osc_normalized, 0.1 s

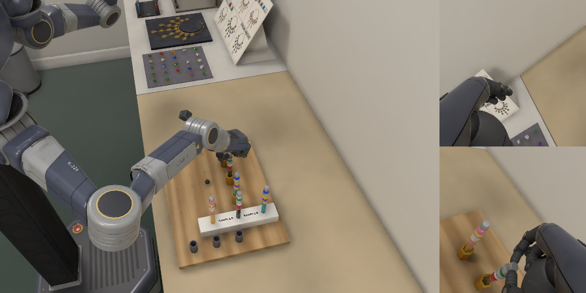R 573 -137 149, 0 5 -100, 88 47 3, 3, tips 17 34 106, 19 58 108, 6 44 63, -10 42 56, -22 41 51. L 505 338 417, 0 0 -100, -100 0 0, 96, tips 15 12 123, 21 -106 124, 4 -106 125, -13 -107 122, -28 -104 102. Base. Camera 390 -814 974, 15 65 -74, 97 -23 -1

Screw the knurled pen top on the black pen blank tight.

[0.002, 0.000, 0.000, 0.000, 0.000, -0.213, 1.00, 0.000, 0.000, 0.000, 0.000, 0.000, 0.000, 0.000, 0.000, 0.000, 0.000, 0.000, 0.000, 0.000, 0.000, 0.000, 0.000, 0.000, 0.000, 0.000, 0.000, 0.000, -1.00, 0.000, 0.000, 0.000, 0.000, 0.000, 0.000, 0.000, 0.000, 0.000, 0.000, 0.000, 0.000, 0.000, 0.000, 0.000, 0.000, 0.000, 0.000]
